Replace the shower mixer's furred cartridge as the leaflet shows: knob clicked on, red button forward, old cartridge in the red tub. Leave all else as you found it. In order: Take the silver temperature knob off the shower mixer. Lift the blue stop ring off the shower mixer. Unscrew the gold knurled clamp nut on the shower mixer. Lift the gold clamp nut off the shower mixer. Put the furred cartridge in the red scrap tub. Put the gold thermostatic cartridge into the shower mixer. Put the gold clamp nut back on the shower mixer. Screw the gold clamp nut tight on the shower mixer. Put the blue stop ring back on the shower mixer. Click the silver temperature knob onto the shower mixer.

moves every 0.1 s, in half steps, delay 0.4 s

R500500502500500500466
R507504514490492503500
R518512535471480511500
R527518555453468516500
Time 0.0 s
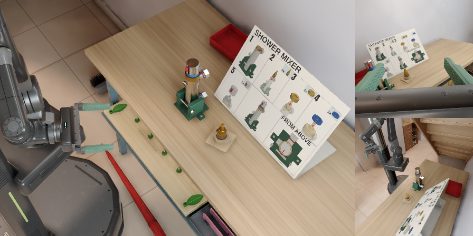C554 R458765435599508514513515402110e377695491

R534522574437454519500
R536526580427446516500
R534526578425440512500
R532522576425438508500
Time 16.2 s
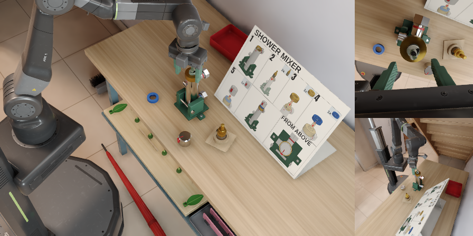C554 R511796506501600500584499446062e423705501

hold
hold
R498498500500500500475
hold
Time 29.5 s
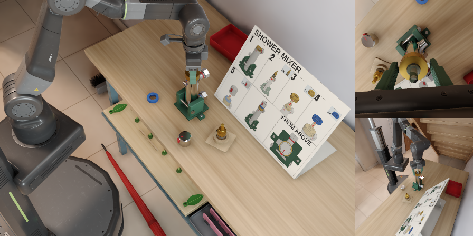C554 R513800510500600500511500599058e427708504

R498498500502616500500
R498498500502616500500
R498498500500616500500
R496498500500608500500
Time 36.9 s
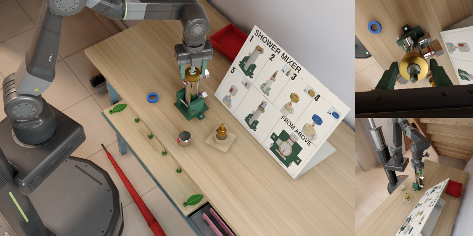C554 R513800510500600500599500511057e427708504

R496498500
hold
hold
hold
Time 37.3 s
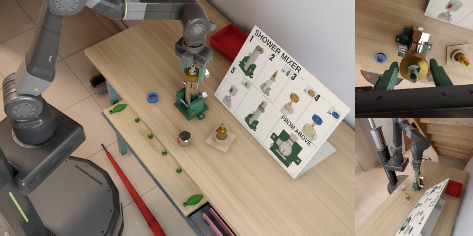C554 R513800510500600500581500441057e427708504

R498498500500500500481
hold
hold
hold
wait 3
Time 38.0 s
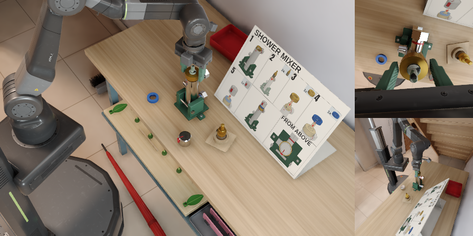C554 R513800510500600500580500440057e427708504

hold
R498498500500450500500
R498498500500400500500
R498498500500384498500
R498498500500384500500
R498498500500384500500
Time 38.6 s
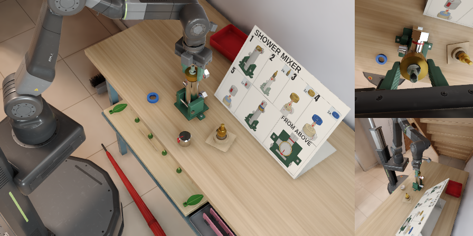C554 R513800510500600500580500440048e427708504

R498498500500384498500
R498498500500384500500
R498498500500384500500
R498498500500384500500
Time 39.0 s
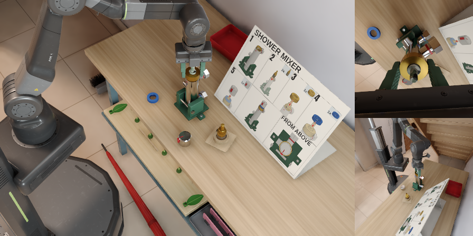C554 R513800510500600500598500519048e427708504

R498498500500382500500
R498498500500382500500
R498498500500384500500
R498498500500384500500
